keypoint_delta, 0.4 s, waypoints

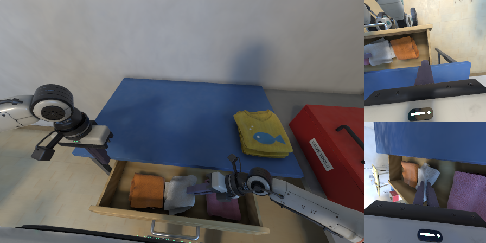R 36 592 157, -72 68 8, 68 73 -7, 9. L -266 450 219, -1 100 0, -100 0 7, 0. Base. Head 6 49. Camera 1318, 0 75 66, 100 0 0

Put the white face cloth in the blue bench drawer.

R518520498503503500497497500 L500500499 B500500500 E499500
